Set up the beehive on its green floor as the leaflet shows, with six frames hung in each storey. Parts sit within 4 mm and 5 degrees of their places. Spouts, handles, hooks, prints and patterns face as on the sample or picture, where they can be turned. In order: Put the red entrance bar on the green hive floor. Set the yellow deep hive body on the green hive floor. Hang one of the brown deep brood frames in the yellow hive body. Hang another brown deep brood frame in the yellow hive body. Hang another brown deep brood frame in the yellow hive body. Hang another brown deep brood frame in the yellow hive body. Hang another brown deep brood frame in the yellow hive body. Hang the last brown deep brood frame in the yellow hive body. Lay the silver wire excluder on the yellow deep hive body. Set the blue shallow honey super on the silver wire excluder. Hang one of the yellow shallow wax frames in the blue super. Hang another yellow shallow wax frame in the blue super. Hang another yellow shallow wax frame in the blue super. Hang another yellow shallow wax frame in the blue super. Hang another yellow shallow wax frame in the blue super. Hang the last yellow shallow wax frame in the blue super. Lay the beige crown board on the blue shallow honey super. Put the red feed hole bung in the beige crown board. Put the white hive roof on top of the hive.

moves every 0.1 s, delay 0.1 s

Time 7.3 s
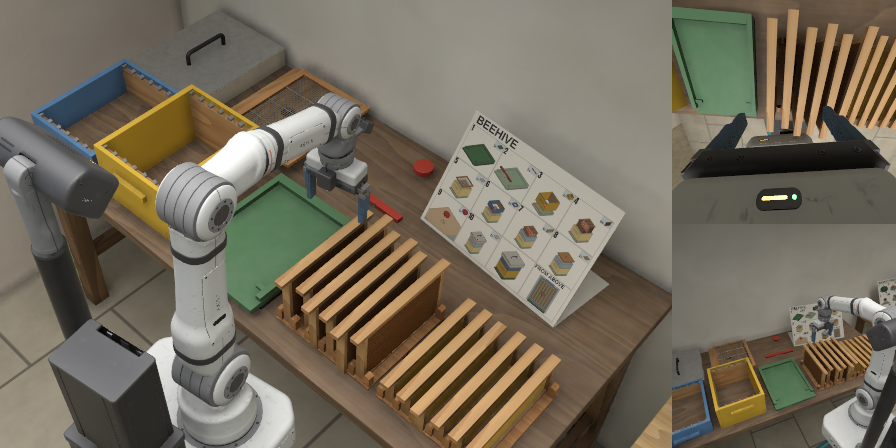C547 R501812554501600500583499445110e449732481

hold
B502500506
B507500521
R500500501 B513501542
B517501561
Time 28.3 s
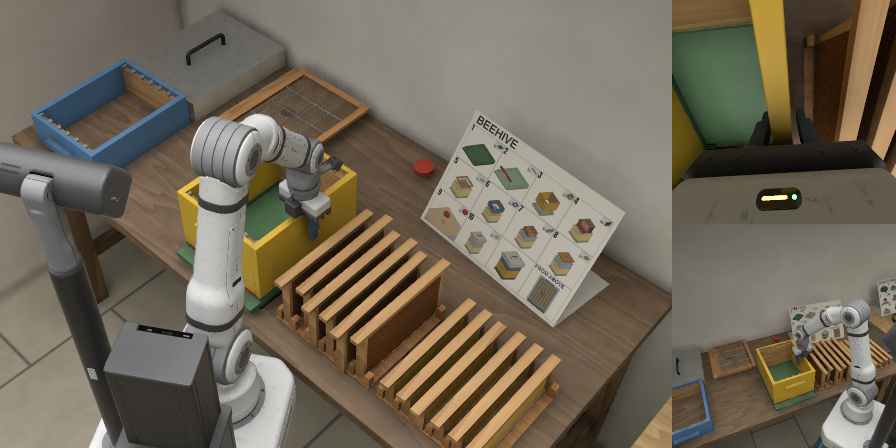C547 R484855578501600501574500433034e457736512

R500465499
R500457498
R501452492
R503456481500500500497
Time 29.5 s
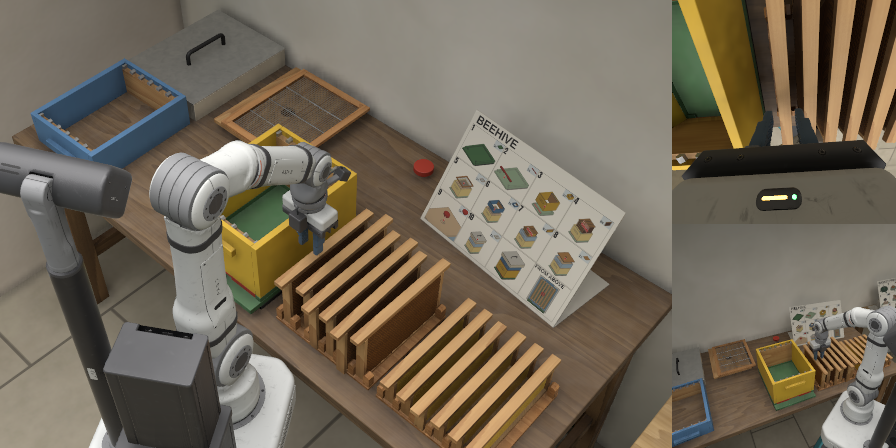C547 R488840553500600501574500433031e446732486

hold
R500500500
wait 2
R505503505
R511508512
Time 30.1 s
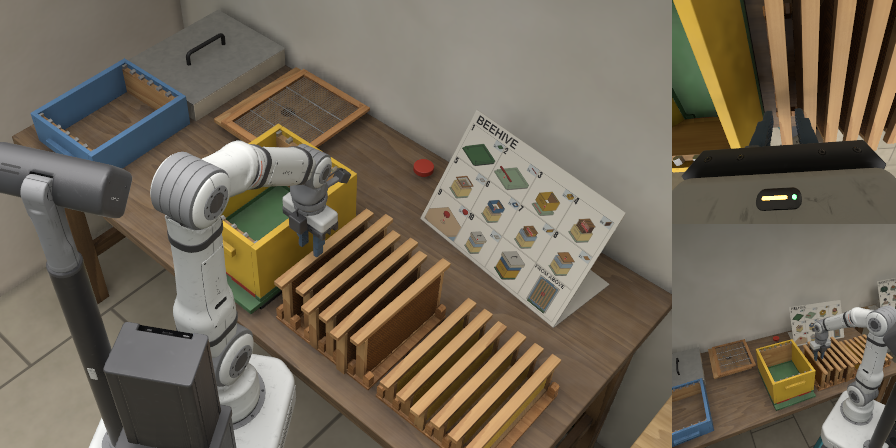C547 R488840553500600501574500433031e447732487

R517513518
R518515520
R514516515
R508515508
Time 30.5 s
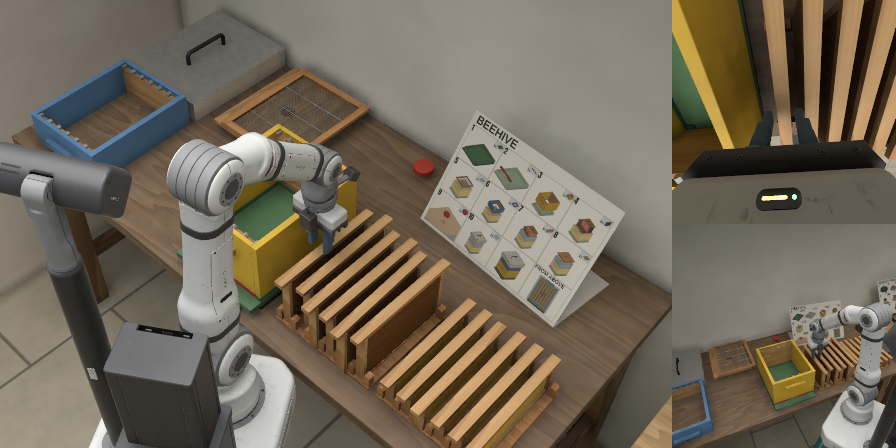C547 R494846560500600500574500433031e454733498

R503508502500501499500
R500502500
R499500500
R500500500500500500469
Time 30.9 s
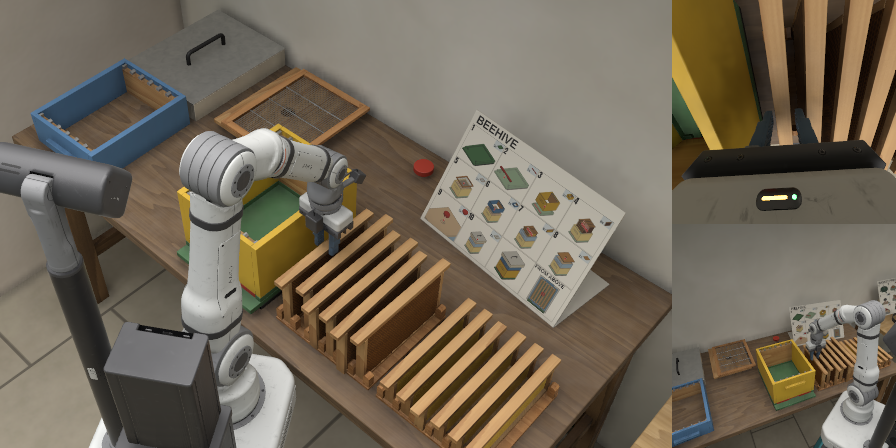C547 R496849561501600500573499432031e455734500

hold
hold
hold
hold
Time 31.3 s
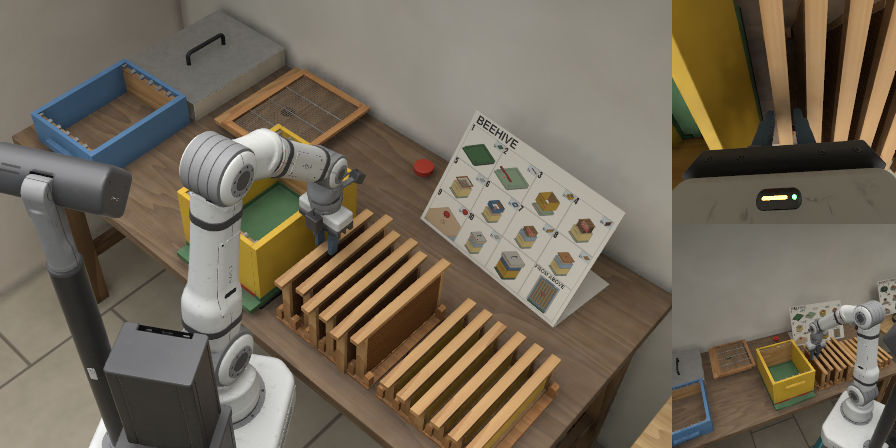C547 R496849561501600500573499432022e455734500

hold
R500498500
R500489500
R500477500
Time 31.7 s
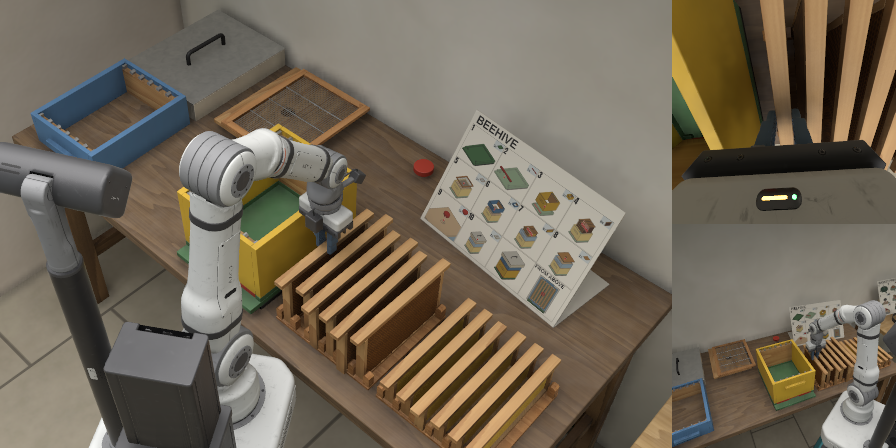C547 R496847561501600500573499432022e454734499

R500463500
R499452501
R498445503
R495444505
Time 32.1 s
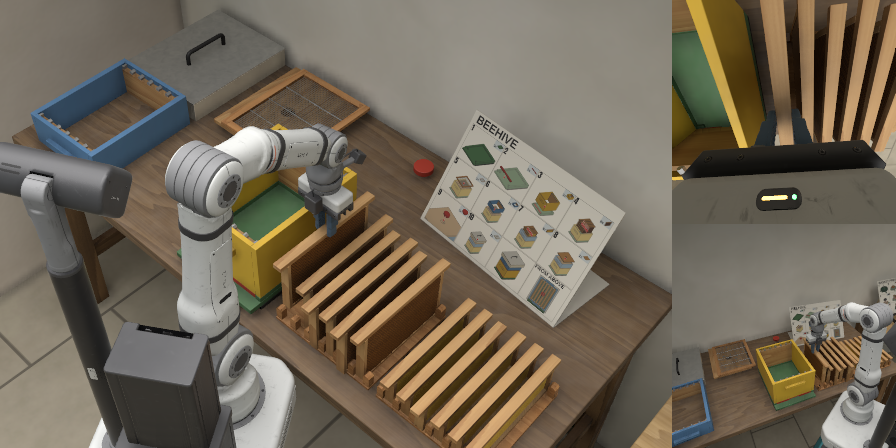C547 R495829561501600500573499432022e449732491

R492445508
R489446511
R485449517
R481453522
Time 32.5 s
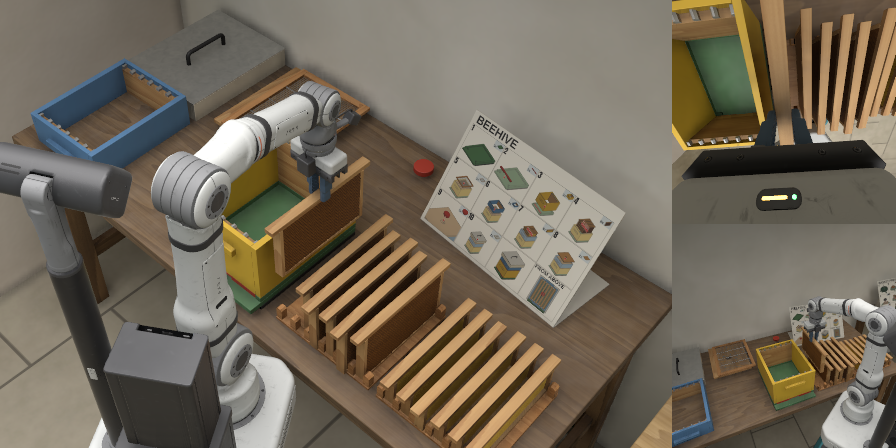C547 R491807566501600500573499432022e446732486

R474462529
R469472534
R464484539
R463492541
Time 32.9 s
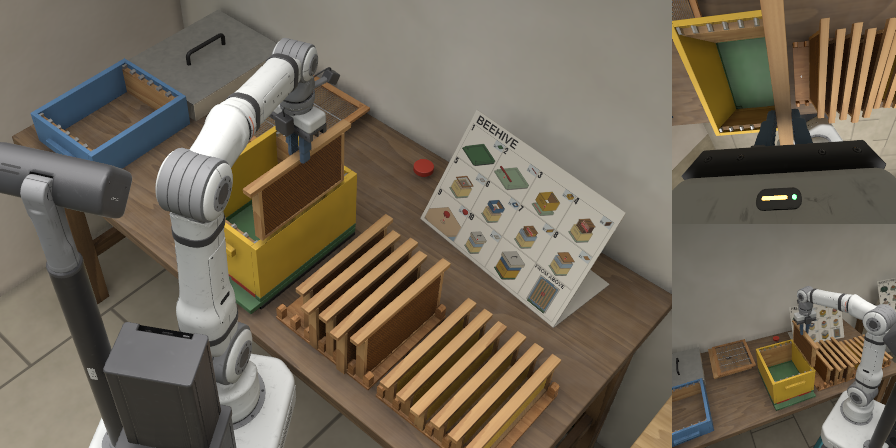C547 R479795579501600500573499432022e448732492

R462497542
R462499542
R461501542
R462501542
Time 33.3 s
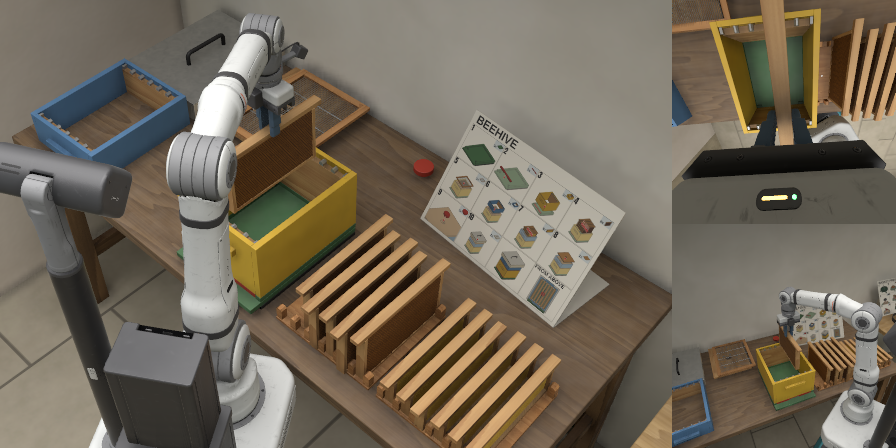C547 R463794596501600500573499432022e448734504

R463502540
R467502537501499501500
R474503529
R482503520
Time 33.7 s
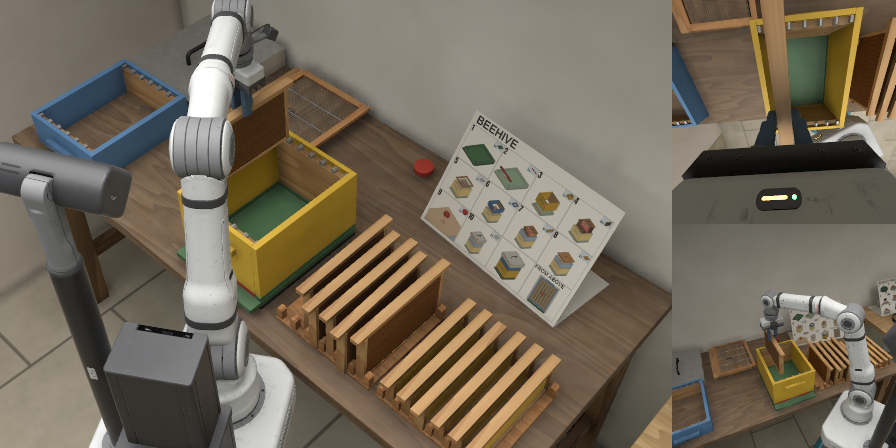C547 R449795611501600500574500432022e446738518

R491502510500500500500
hold
hold
hold
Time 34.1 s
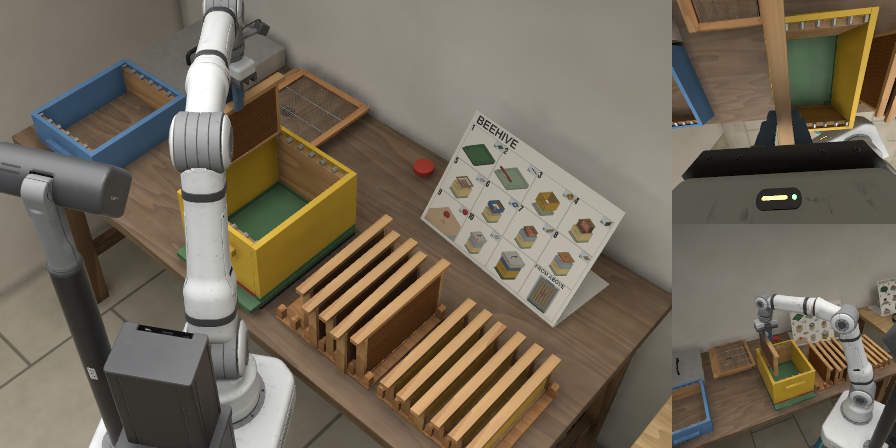C547 R447795613501600500574500432022e446739520

R500510499
R500522499
R500536500
R500546500
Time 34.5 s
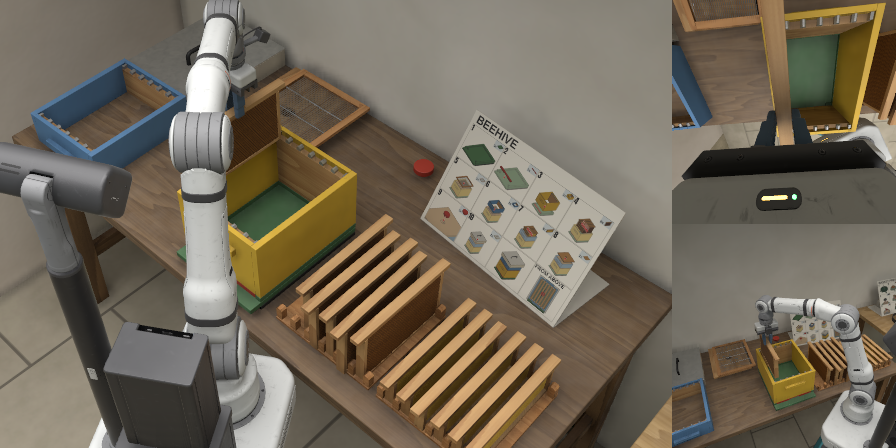C547 R447804613501600500574500432022e446739521

R500553500
R500554499
R500550499
R500544499
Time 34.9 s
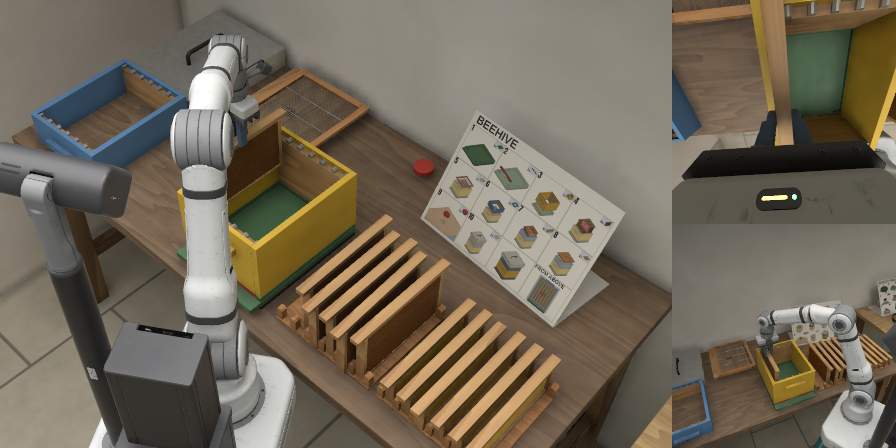C547 R447825613501600500574500433022e446740524

R500532500
R500521500
R500511500
R500505500500500500510
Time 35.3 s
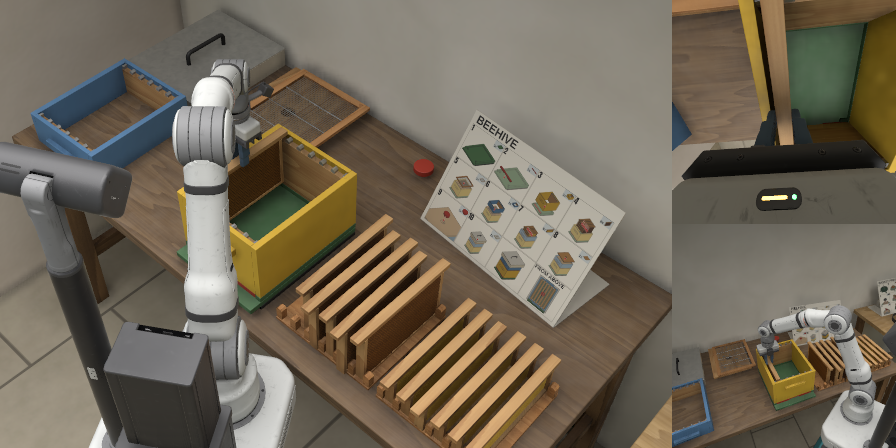C547 R447836613501600500574500433022e446742528

R500501499500500500504
R500499499
hold
hold
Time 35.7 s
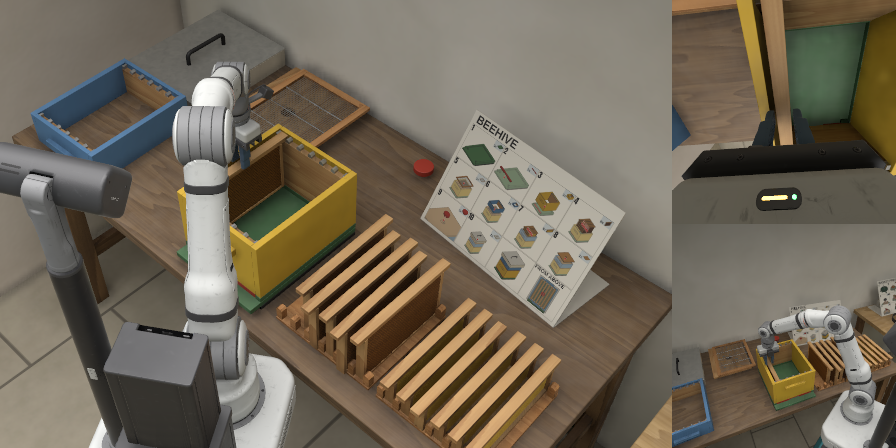C547 R447836613501600500574500433026e446742528

hold
hold
hold
hold
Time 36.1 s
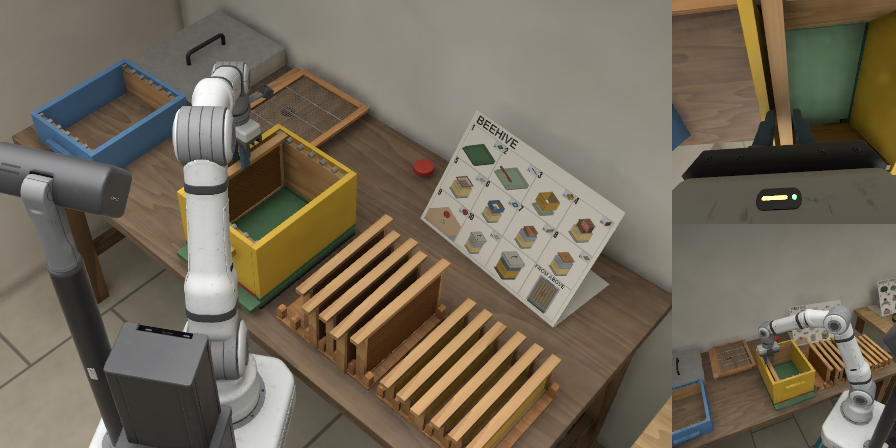C547 R447836613501600500574500433026e446742528

hold
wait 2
R501490499
R504481495500500500507
R515481481
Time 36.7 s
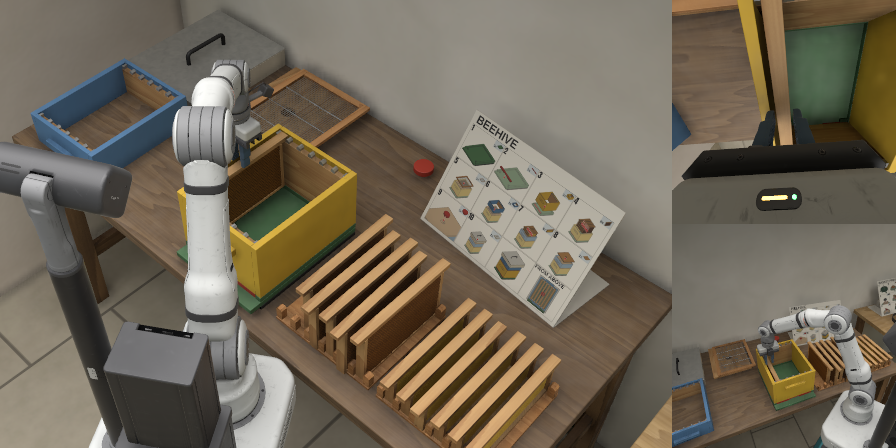C547 R447832613501600500574500433026e446741526

R526490466
R534497457
R535500455
R536501455
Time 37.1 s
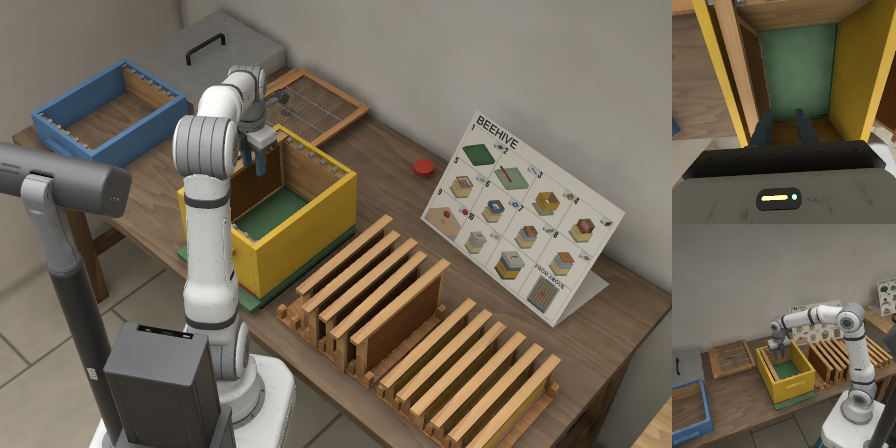C547 R460830597500600501574500433033e449736512

R536500454
R536500454
R536501454
R536502455
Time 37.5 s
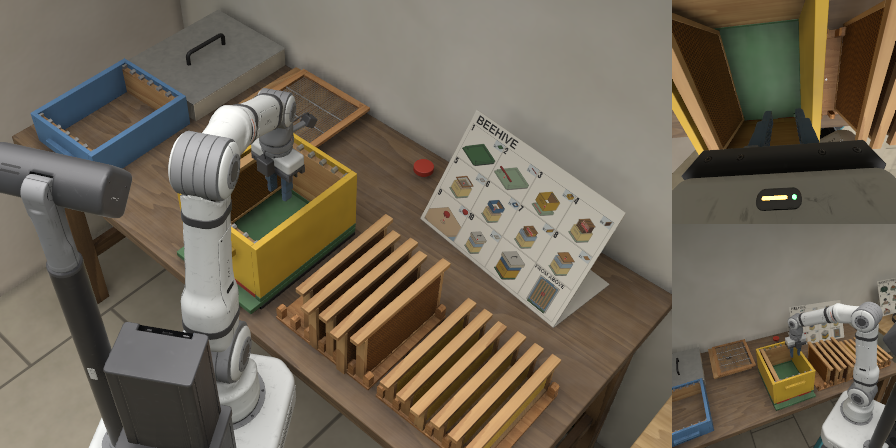C547 R475831578500600501574500433033e449733498

R536503455
R536506455
R536509455
R534512457
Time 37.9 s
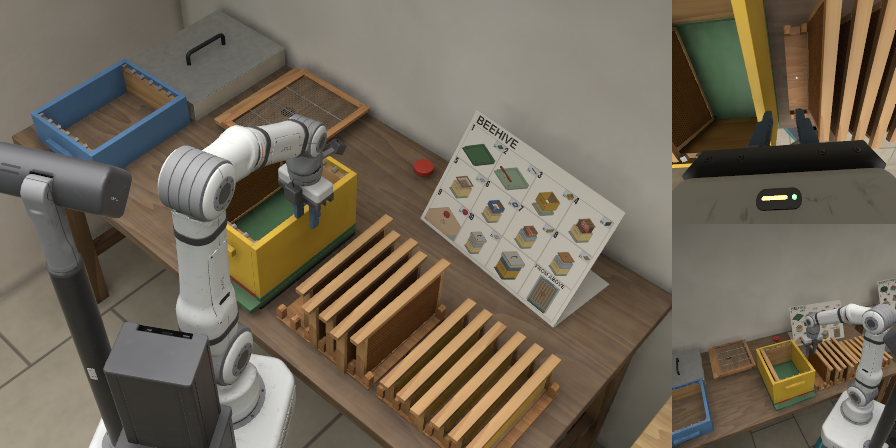C547 R489833560500600501574500433033e447732489

R531514462499499499500
R522516473
R513516485
R505511495500500500500
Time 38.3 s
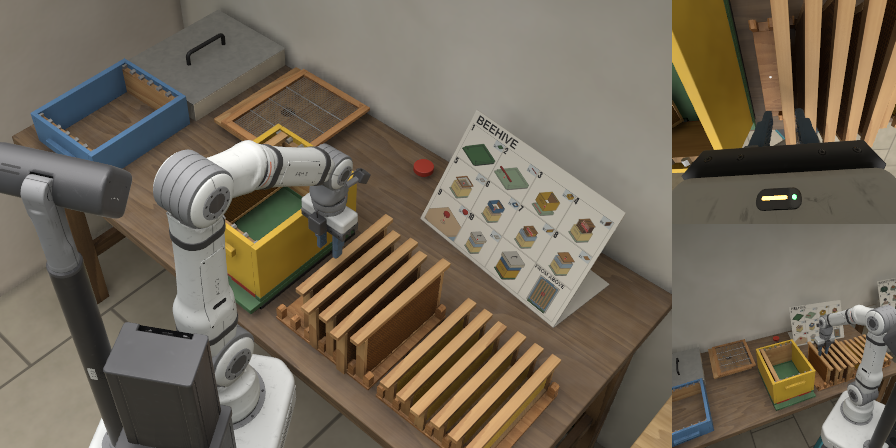C547 R498839548500600500574500433033e448732488

R502504499
hold
hold
R505504506
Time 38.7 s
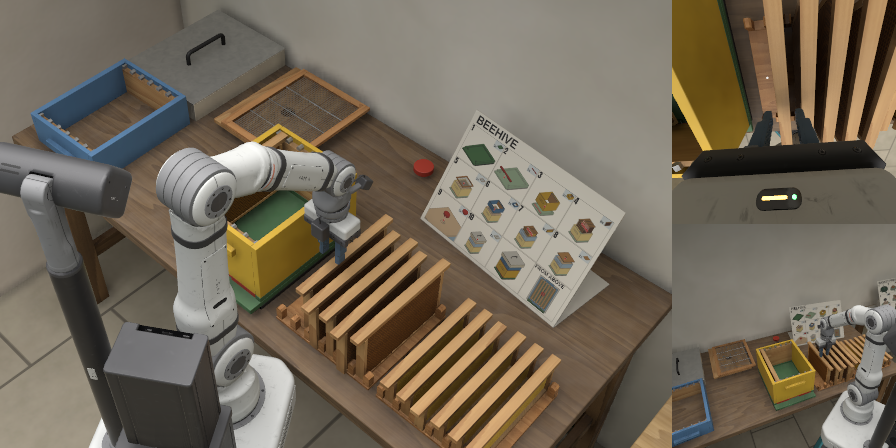C547 R499840548500600500574500433033e448732488

R510509512
R516515519
R518518520
R514518515
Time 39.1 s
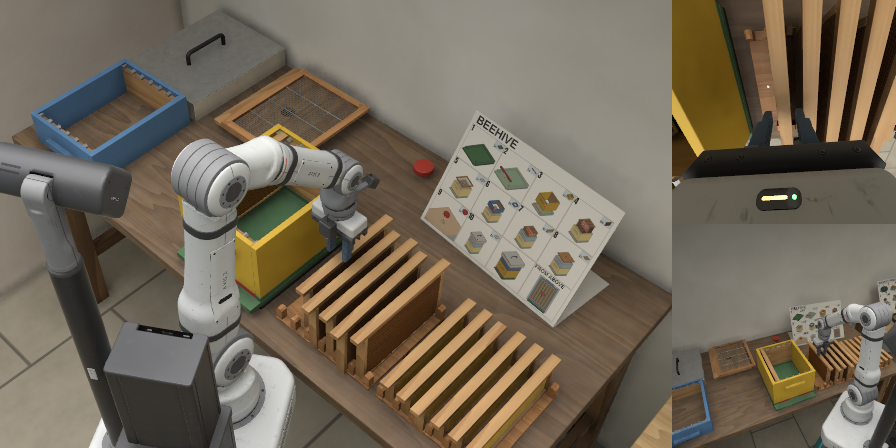C547 R504846554500600500574500433033e455733497

R508516508
R502509503500500499500
hold
hold
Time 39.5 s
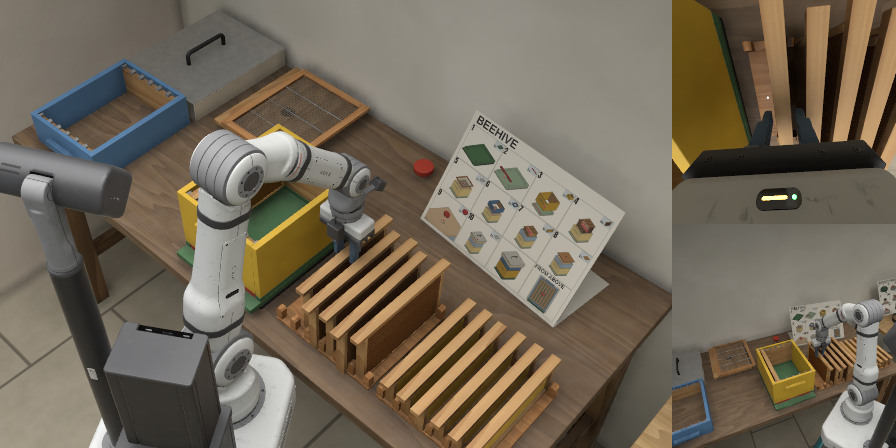C547 R506850557501600500574499433033e459734501

R500500500500500500468
hold
hold
hold
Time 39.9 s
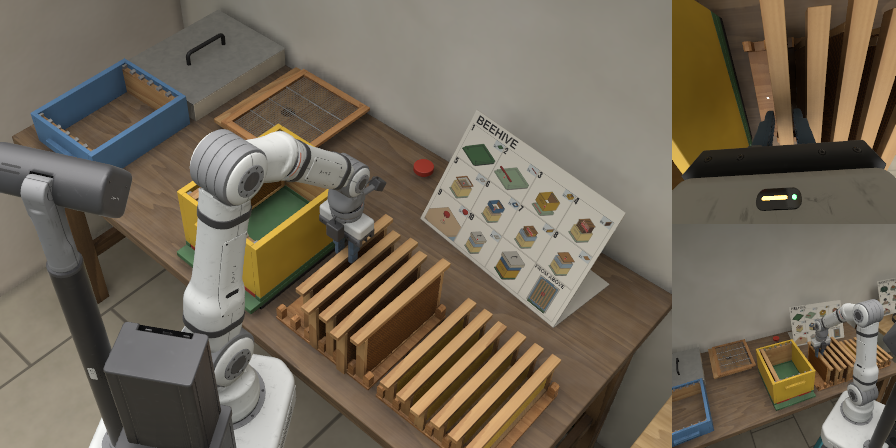C547 R506850557501600500574499433022e459734501

hold
hold
R500498500
R500489500
R500478500
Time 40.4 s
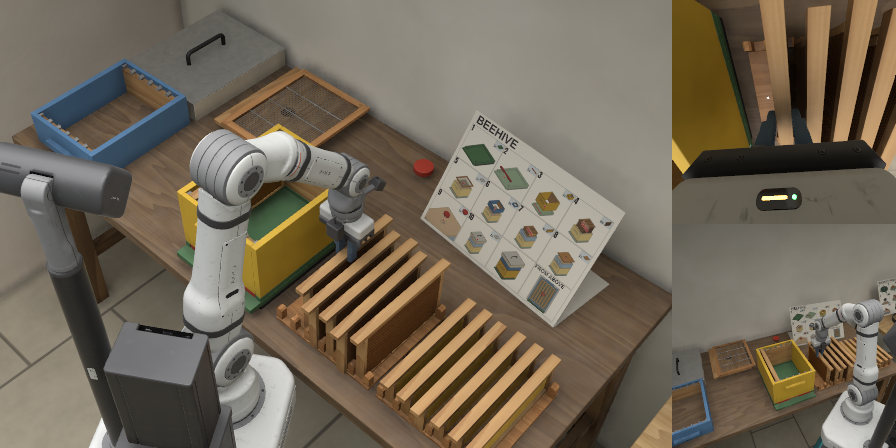C547 R506849557501600500574499433022e458734500

R500464500
R499453501
R496447503
R492446507
